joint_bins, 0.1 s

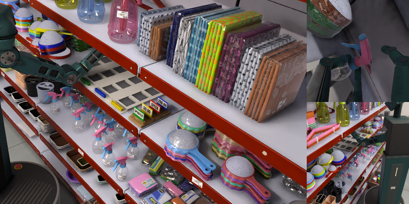R joints -53 52 75 53 -90 31, 376 638 473, 20 95 -24, 89 -7 45, 66, tips 0 -27 153, 63 37 152, -20 12 154. Torso joints 527. Base. Camera 940 -1126 1315, -14 82 -56, 96 25 12

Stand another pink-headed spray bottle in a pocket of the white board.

128 128 128 128 128 128 125 128 129 127 128 128 128 128 128 128 128 128 128 128
